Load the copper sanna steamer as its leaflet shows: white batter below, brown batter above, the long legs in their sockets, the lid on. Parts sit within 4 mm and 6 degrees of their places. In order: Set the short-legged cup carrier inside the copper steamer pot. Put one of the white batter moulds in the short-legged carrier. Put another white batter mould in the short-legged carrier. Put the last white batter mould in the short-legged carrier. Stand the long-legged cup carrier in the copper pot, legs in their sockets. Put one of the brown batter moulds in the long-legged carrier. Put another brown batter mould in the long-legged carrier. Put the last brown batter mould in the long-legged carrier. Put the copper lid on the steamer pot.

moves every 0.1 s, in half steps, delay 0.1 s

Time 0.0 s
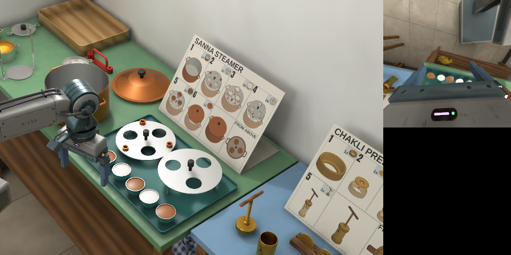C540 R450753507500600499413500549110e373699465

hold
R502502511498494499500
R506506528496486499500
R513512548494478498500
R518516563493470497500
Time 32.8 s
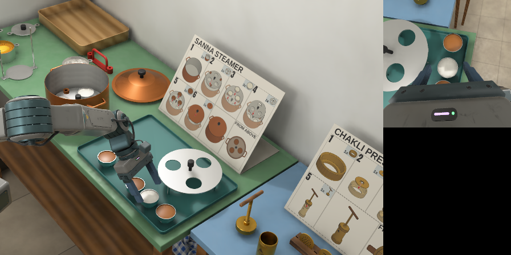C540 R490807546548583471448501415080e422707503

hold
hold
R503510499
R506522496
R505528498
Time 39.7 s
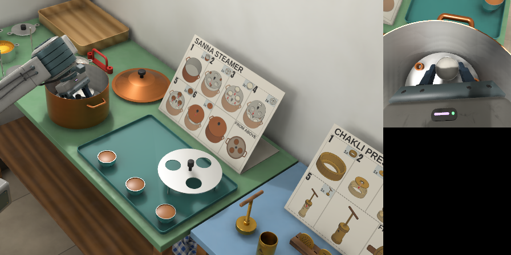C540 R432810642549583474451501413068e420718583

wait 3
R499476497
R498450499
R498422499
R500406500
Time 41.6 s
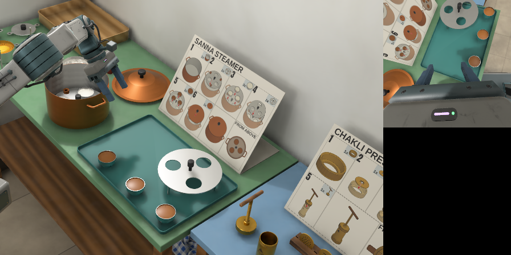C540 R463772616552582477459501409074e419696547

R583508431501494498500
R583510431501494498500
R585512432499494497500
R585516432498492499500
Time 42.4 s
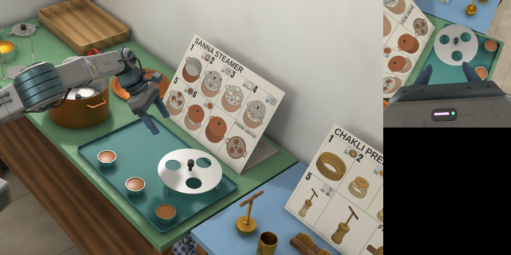C540 R498778587555582482468501405076e424702525

R575532439501494498500
R567538445501494498500
R547542462499494497500
R525538480
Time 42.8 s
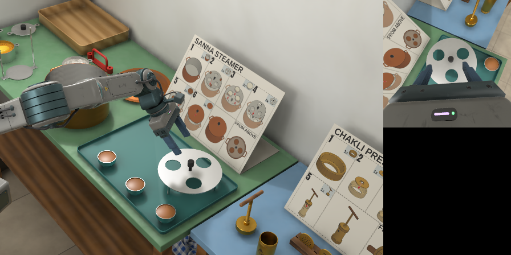C540 R514785574556581484472501404076e429709518

R509524493
R503512499
R500504500
hold
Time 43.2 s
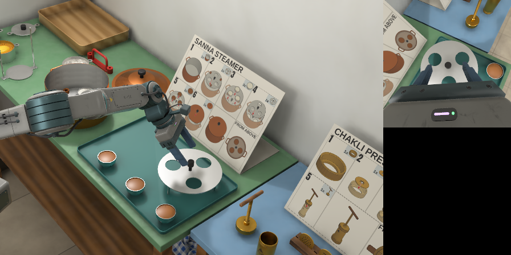C540 R518791571557581485474500404076e431713517

hold
hold
R505514498
R513526494
R516534493499500502500
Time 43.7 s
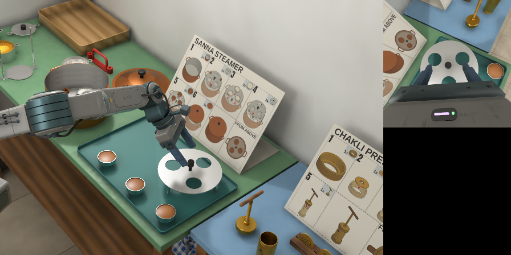C540 R518791571557580485474500404076e431714517

R512532496499500502468
R507526498
R500522500
R498514499
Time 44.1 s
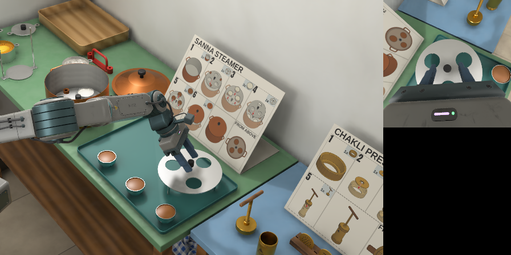C540 R521798570557581484474500404055e433718518

hold
hold
R500500500500500500460
R500500500500500500460
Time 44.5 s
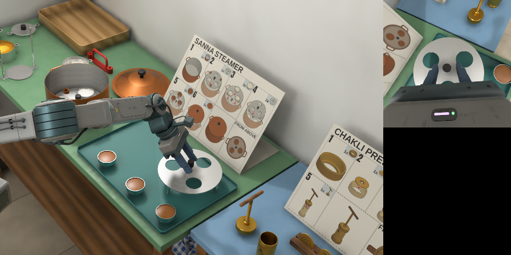C540 R520800570557581484474500404044e434719518

R500500500500500500460
R500498500500500500481
hold
hold
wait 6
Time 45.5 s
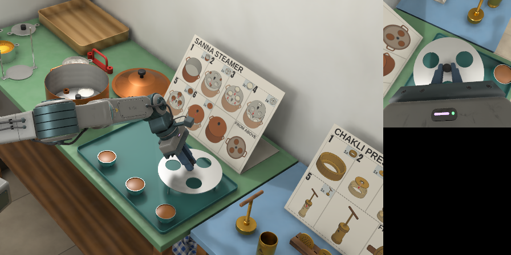C540 R521800570557581484474500404019e434719518

R495474502500498500500
R487450510500496500500
R468434526501494498500
R448432544500492500500
R433434556500490500500
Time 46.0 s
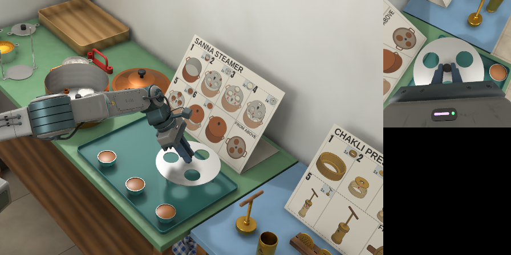C540 R519794571557581486476500403019e431714517

R427440560500490500500
R425446561500490500500
R423450564500488500500
R423452566500488500500
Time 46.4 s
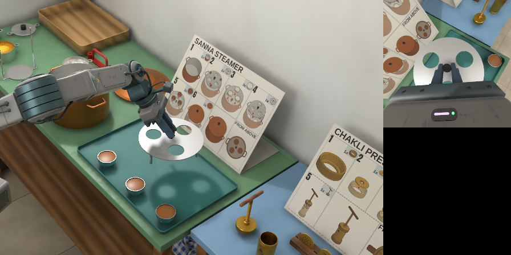C540 R505780583558581490483500402019e425703520

R423454566499490502500
R421456566499490502500
R420458567502490501500
R419460565502490501500
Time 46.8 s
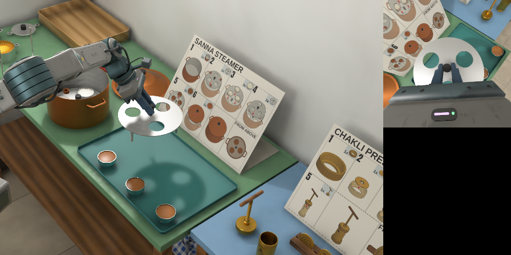C540 R488770597559581494491500400019e419695525

R418462567500488500500
R418464567500488500500
R419466569500490500500
R417472569500490500500
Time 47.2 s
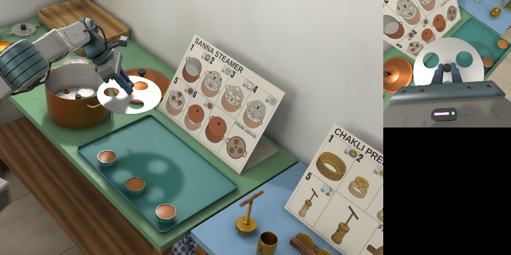C540 R471762611559581500499500400019e414689531

R417474570500490500500
R415476568500490500500
R415480570500488500500
R415488570500488500500
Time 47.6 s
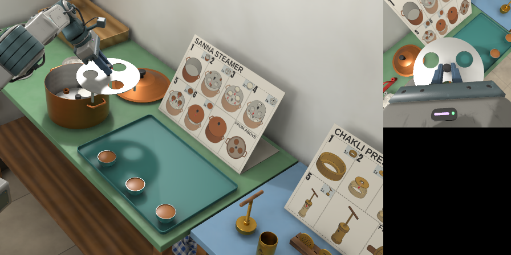C540 R451755628559581505507500400019e410686541

R414494572500490500500
R415506570500490500500
R418522567500488500500
R431546557500488500500
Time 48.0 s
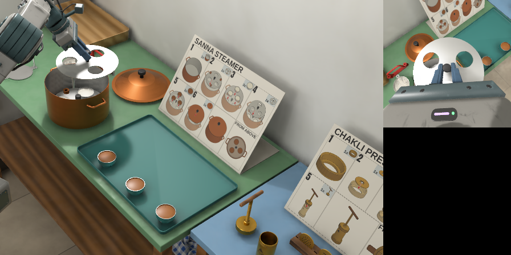C540 R432754643558581509515500401019e407685553

R446568545502490501500
R468578526501492503500
R487578510
R499566502500498500500
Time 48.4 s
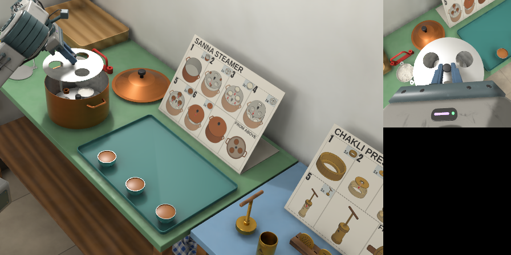C540 R420768653557581514523500403019e409691565

R500552500
R501530498
R498514499
hold
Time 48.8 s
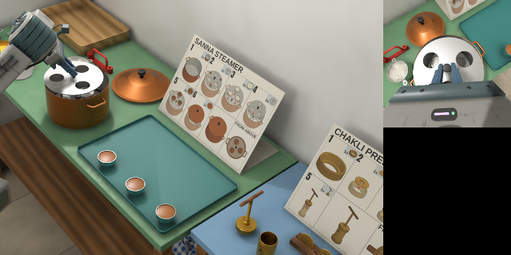C540 R420779653557581514523500403019e412695569

R500500500
hold
hold
R510508502
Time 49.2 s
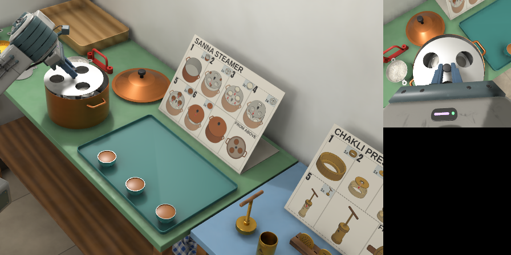C540 R420780653557581514524500403019e412696569

R520522504
R516538502
R504544500
R498538499
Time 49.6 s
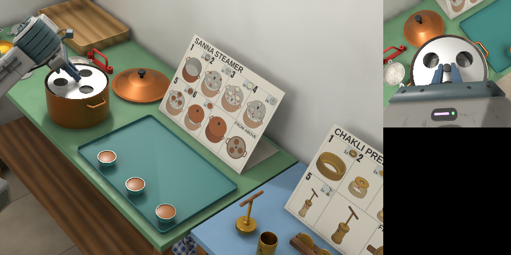C540 R423784654557581514523500403019e414699570

R500528500
R500522500
R500518500
R500512500
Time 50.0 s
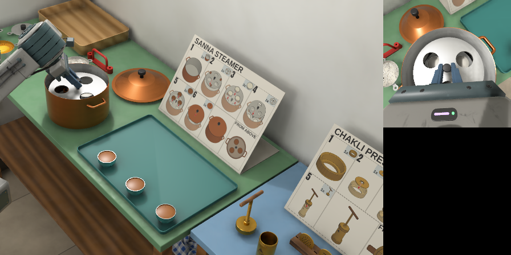C540 R423792654557581514524500403019e416702573

R500508500
hold
hold
hold
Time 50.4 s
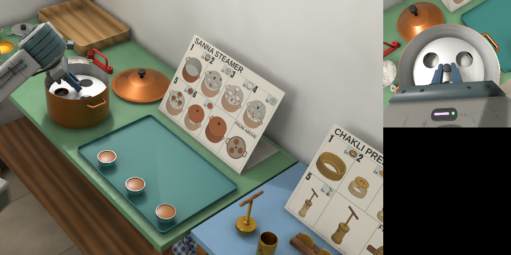C540 R423794654557581514524500403019e416703573

R500498500498502499517
hold
R500500500500500500500
R501500498
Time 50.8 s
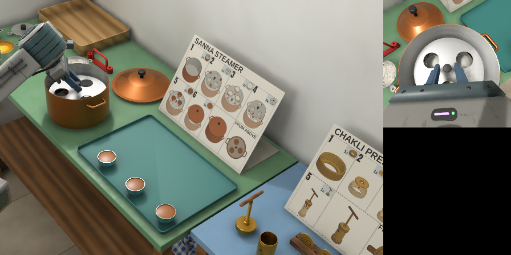C540 R423794654557581513523500403036e416703574

hold
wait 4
R500502500
hold
hold
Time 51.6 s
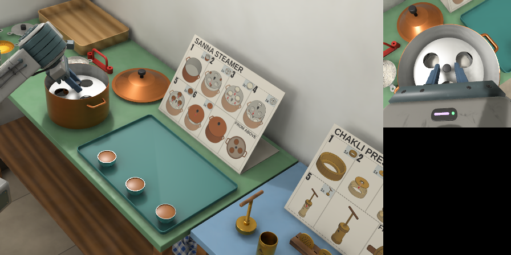C540 R423794654557581513523500403036e416703574

hold
R500476500
R501450498
R501424492500502500500
R507414483500504500500
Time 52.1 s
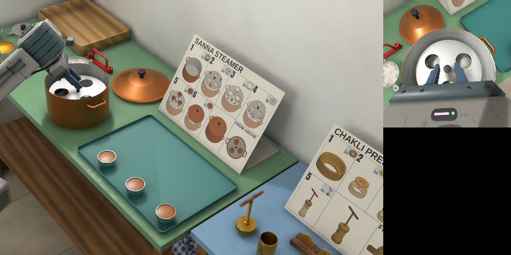C540 R423791654557581513523500403036e415701572

R520428454499510502500
R534456423501514503500
R543484405501514503500
R545502402499516502500
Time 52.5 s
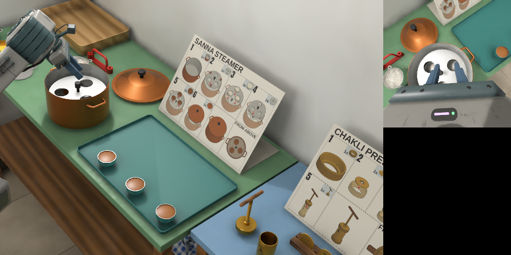C540 R427774644557581510517500401036e412692560

R545514402499516502500
R545520402499516502540
R544526403499516502540
R543534405499514504540
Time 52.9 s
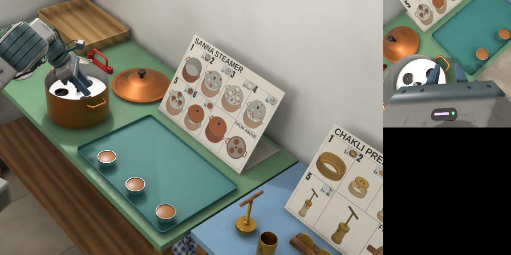C540 R437777623557582504505501400047e411687544

R543540407500514504530
R540546408501516503500
R538554414499516502500
R535562421499516502500
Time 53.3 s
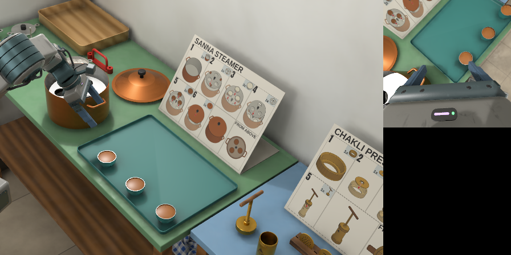C540 R446785603555584498494501400106e412687531

R531570431499514502500
R524574445499514502500
R513566466499510502500
R506550485499506502500e526528510
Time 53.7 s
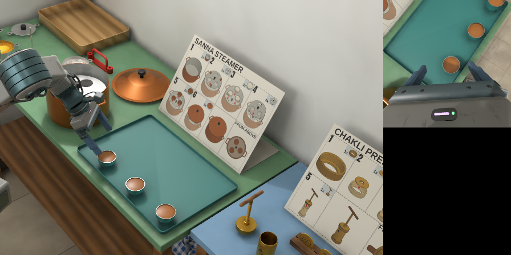C540 R452797589553584493485501401106e418694526

R502530494500504500500
R500514500
hold
hold
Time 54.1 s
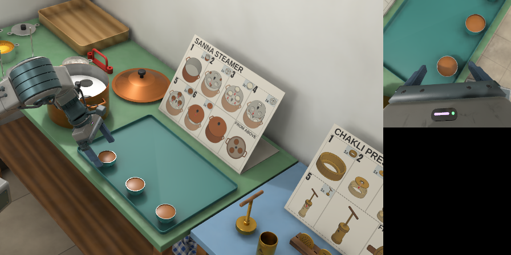C540 R453807586552585490480501402106e422698527

hold
hold
R507510498
R513520499500500500476
R511526500
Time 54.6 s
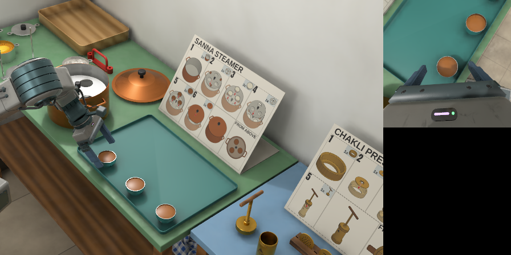C540 R454808586552585490481501402106e422699527

R503524499
R500514500
hold
R500502500
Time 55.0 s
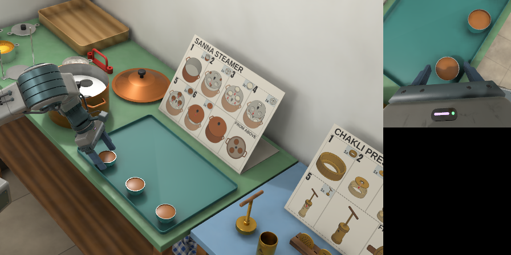C540 R455812586552585490480501402082e425702528

R500500500500500500460
R500500500500500500460
R500500500500500500460
R500500500500500500490
R500500500500500500490
R500500500500500500490
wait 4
R500476500
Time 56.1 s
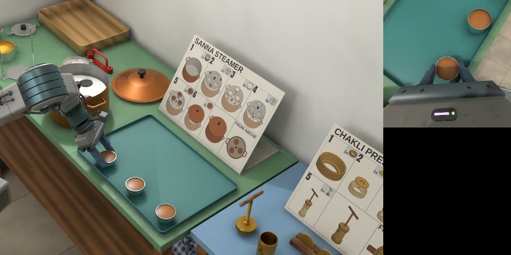C540 R455813586552585490480501402056e426703528

R499452502500496500500
R496428511500488500500
R494414521500480500500
R487408540500474500500
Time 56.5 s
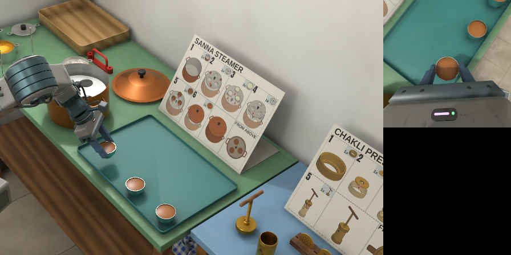C540 R455801588553585493486501401056e420696525

R479412558500472500500
R476422577500472500500
R473432586500470500500
R471442592500470500500
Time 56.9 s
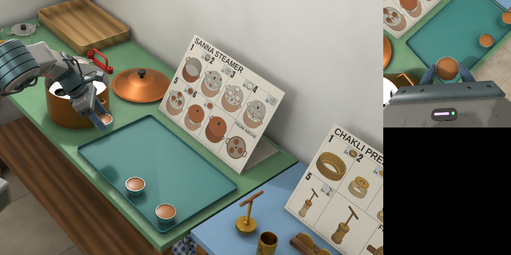C540 R450784601553585504507500400056e410687525

R468450597500470500500
R467460601502470501500
R464468602502472501500
R464474604500472500500
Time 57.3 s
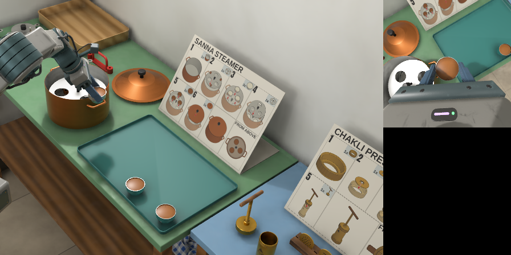C540 R443774622550585515529500404056e410686532

R462482608501470498500
R463492606503470499500
R464502604502472501500
R466516605500472500500
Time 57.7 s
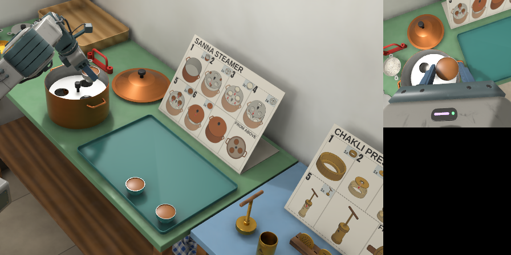C540 R436770642547585525546500411056e415690545

R464530602500470500500
R469550585503472499500
R478566562503474499500
R488564536502480501500
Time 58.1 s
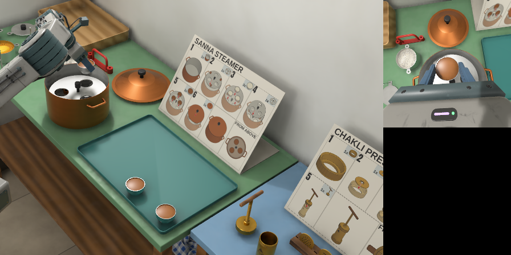C540 R429779664540585535565500424056e419700561

R495554513500490500500
R498532499500496500500
R499516497
hold
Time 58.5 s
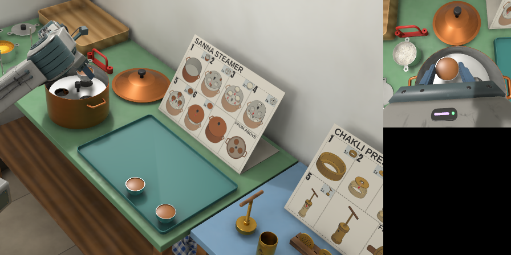C540 R427788668537585538571500429056e423706565

hold
hold
R500510500
R500522500
R500528500
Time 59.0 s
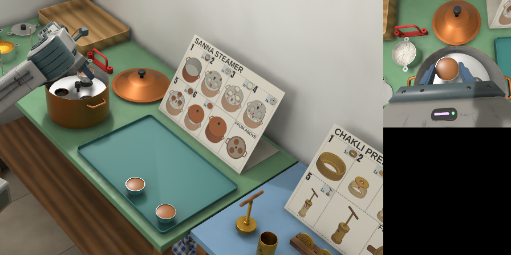C540 R427789667537585538571501429056e423707565

R501524498
R501520498
R500516500
R500512500
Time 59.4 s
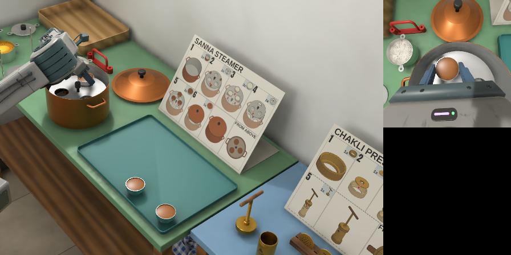C540 R427795667537585538571501429056e424710567

R500508500
hold
hold
R500500500
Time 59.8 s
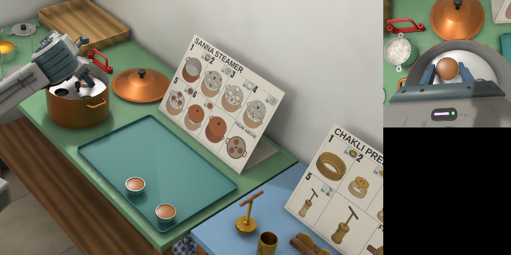C540 R427797667537585538571501429056e424711567

hold
R500500500502500501513
hold
R500500500500500500500
hold
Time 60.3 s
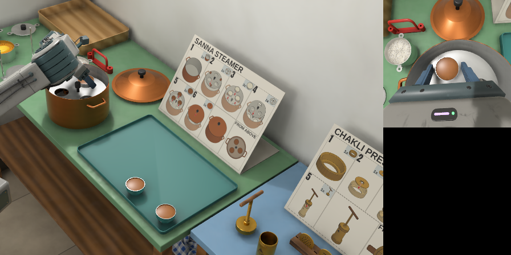C540 R427797667537585539571501429069e425711567

hold
hold
R500476500
R501452496500502500500
R511434477500514500500
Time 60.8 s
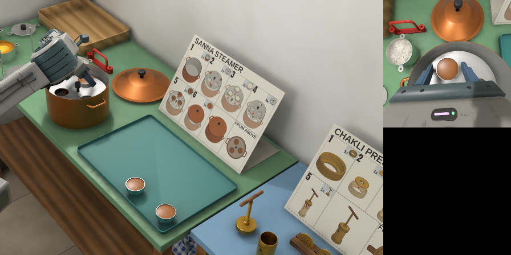C540 R427794668537585538571501429069e424710567

R523432453499526502500
R534444430499532504500
R543464412500532504500
R549482403501534503500
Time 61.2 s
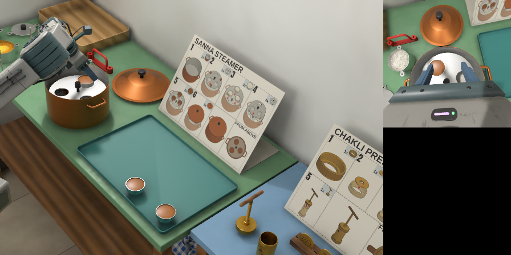C540 R433781656542585531556502417069e421701559

R549492401499534502500
R547500402497534503500
R547506400499534504500
R547510400499534502500
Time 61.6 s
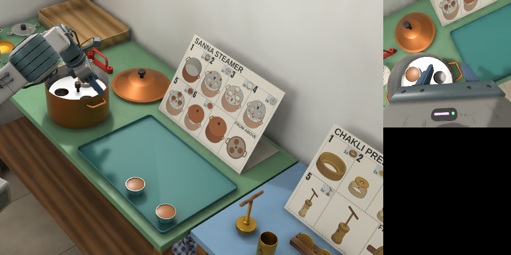C540 R443780635547586519534503406069e418694545

R547514400499532502500
R547516402499532504500
R547518400499534504537
R547520402499534504500
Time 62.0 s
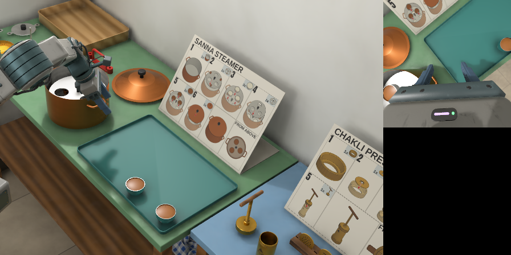C540 R453783613548587508510503401070e416691533

R546522404499534502500
R544526403499534502500
R544528403499532504500
R544530403499532504500
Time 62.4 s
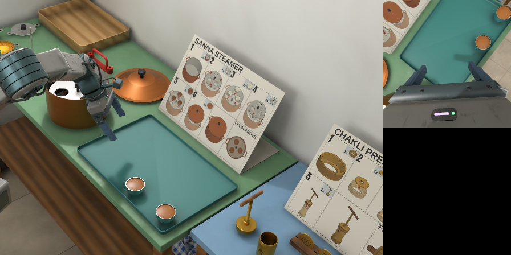C540 R463788593547588495485503401106e415691524

R544532403499534502500
R541536406499534502500
R540540408499534504500e509518476
R539546416499532504500
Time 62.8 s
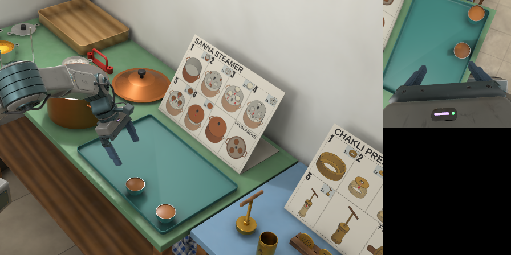C540 R471794575543589485464502407106e416694516

R533548427499528502500
R522546449499522502500
R511540472500516500500
R504524491498508499500
